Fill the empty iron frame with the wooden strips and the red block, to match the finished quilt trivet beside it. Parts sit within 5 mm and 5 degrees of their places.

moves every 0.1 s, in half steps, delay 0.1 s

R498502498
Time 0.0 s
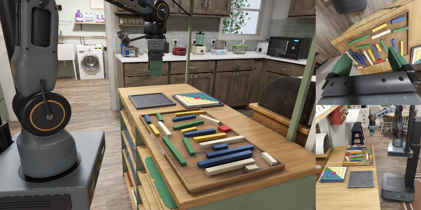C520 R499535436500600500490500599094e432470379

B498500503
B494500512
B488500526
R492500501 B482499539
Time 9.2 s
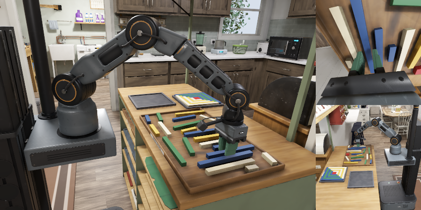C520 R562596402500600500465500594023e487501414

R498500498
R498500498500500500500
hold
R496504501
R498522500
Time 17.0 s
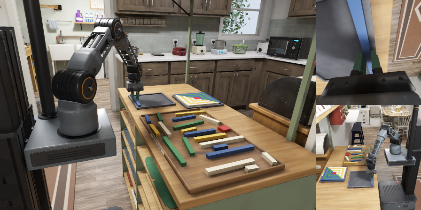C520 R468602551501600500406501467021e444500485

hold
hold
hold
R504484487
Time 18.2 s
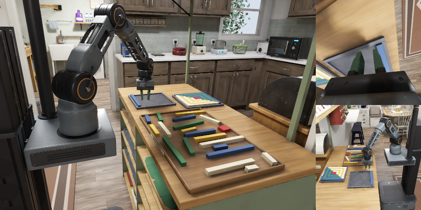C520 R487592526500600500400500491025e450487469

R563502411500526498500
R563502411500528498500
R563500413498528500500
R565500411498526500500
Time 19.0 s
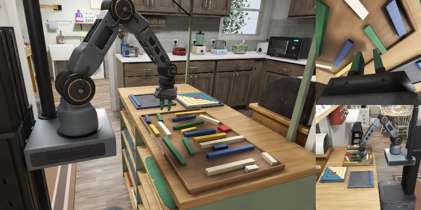C520 R515592488500600500405500530025e460483452

R563500415500526498500
R563500413500526498500
R565500411500528500500
R565502413500526500500
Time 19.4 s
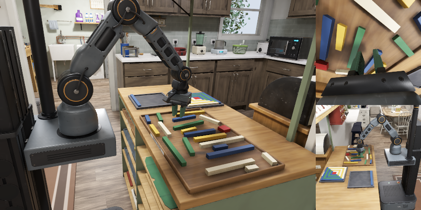C520 R529592469500600500413500549025e467484444

R565502413498526498500
R565500411498528498500
R565500413500528500500
R565500413500526500500
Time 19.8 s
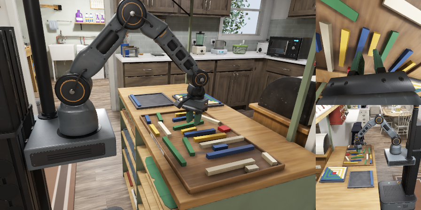C520 R543592450500600500425500566025e474487436

R563502413498526498500
R563502411498528498500
R561502413500526500500
R560502418500526500500
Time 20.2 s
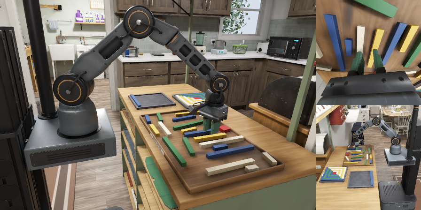C520 R557592431499600500439500579025e482493428

R556504422500528498500
R546510436500528498500
R533516452500526498500
R516520473500522500500
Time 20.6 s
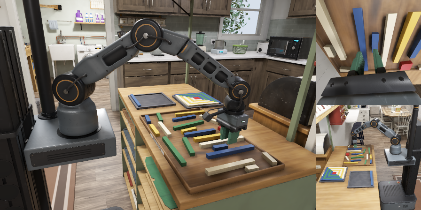C520 R569594416499600500457500590025e489503420

R502518489500516500500
R498510498500508498500
hold
hold
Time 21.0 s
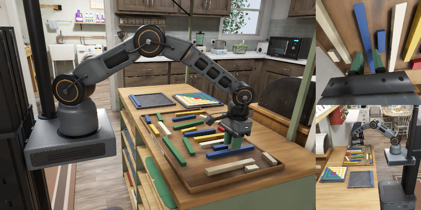C520 R571597413500600500466500594025e492507419

hold
hold
hold
R494500501
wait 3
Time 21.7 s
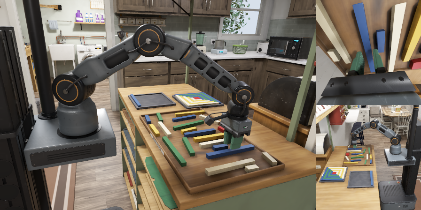C520 R570596414500600500466500594025e491506419

R496520499
R496536501
R496532501
R498514500
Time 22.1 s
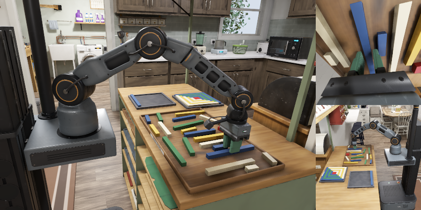C520 R570601414500600500466500594025e493508419

hold
R496500499
R496500499500500500474
hold
hold
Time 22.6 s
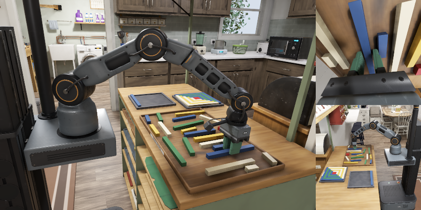C520 R571602414500600500466500594025e493509419

hold
hold
hold
R496496499
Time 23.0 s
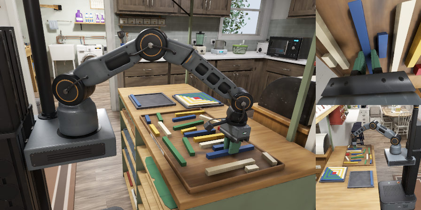C520 R571602414500600500466500594016e493509419

R494482501
R491464508
R480458527
R467462550
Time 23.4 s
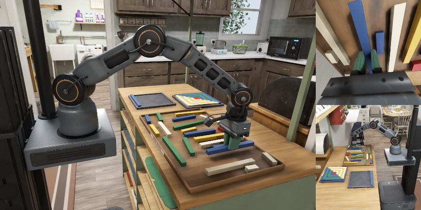C520 R570597415500600500466500594016e492507419

R457472572
R449482587
R444492592
R442498594
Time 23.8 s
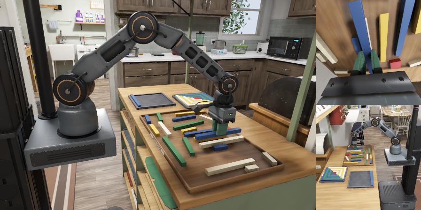C520 R561591431500600500466500594016e485497426

R444500594
R444502594
R444500592
R442500594
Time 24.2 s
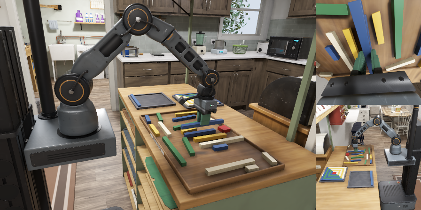C520 R549591452500600500466500594016e479491435

R444500592500502500500
R444500594
R446500594
R446502592
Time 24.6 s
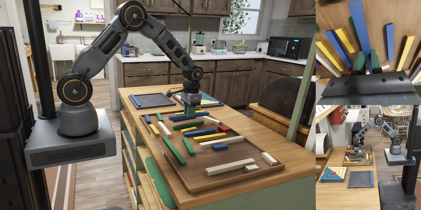C520 R538591473500600499467501594016e473488444

R444500594
R446500592
R444500594
R444502592
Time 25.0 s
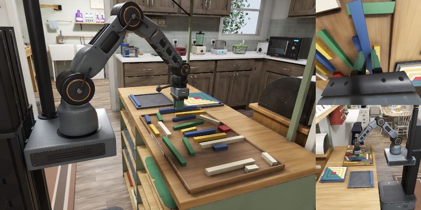C520 R527591493500600499467501594016e468488453

R444500592
R446500592
R446502592
R444502594
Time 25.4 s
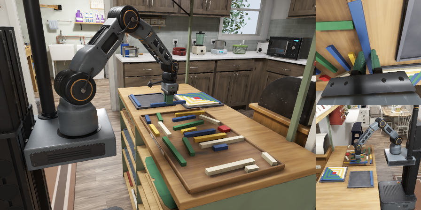C520 R516591514500600499467501594016e464490462

R447502589
R452504581
R460512565
R467518550
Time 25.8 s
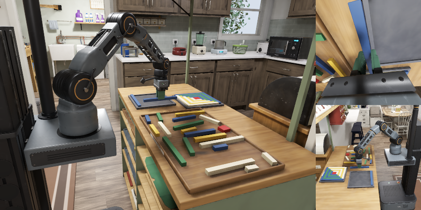C520 R505592533500600499466501594016e460495472

R482520527
R491518509
R496512499
hold
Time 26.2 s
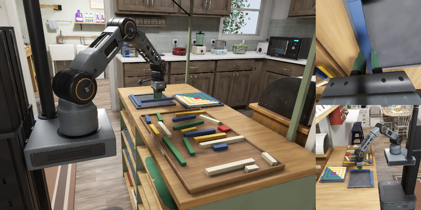C520 R502596538500600500467500594016e459499477

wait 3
R498500498
hold
R499500496
hold
hold
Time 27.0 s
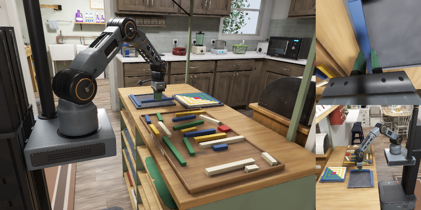C520 R503596538500600500466500594016e459499477

R496500499
R496502499
R498512498
R498522498
R493520497
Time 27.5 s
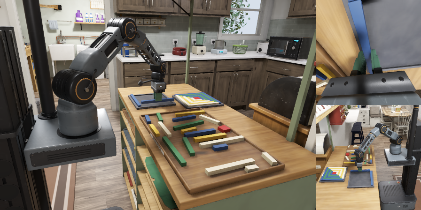C520 R503598538500600500466500594016e460500477

R489512496
R491508495502500500500
R495510495
R497512492
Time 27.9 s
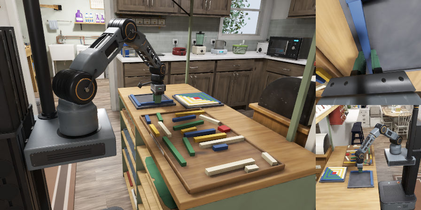C520 R502600537500600501467499594016e460500478

R498510490500500500510
R499508492500500500506
R497504496500500500509
R498502498
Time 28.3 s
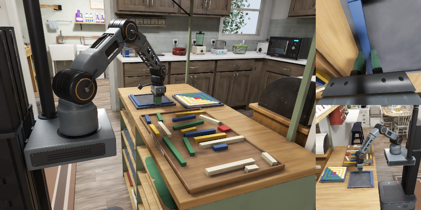C520 R502602536500600501467499594021e460501478

hold
hold
hold
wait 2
R498484486
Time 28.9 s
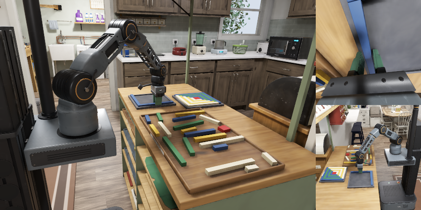C520 R502602537500600501467499594025e460501478

R501466469500498500500
R505460442500486500500
R509466418498474500500
R511476401498468500500
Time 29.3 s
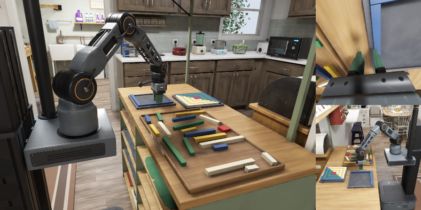C520 R503595528500600501460499592025e459495473

R511484393500466500500
R511494391500464500500
R511498393500462500500
R511500393498462500500
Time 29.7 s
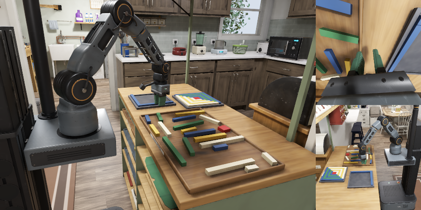C520 R506592505499600501438499578025e458485460

R511502391498464498500
R511502391498464498500
R513502391500464500500
R513500391500464500500
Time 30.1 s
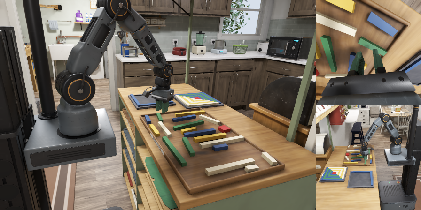C520 R509592482500600500419500558025e457480449

R513500391498464500500
R511500393498464498500
R511502391498462498500
R513502389500462500500
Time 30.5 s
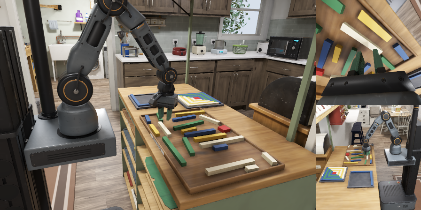C520 R511592459500600500406500535025e457477439

R513502391500464500500
R515502390498464498500
R513500391498462498500
R512502395498462500500
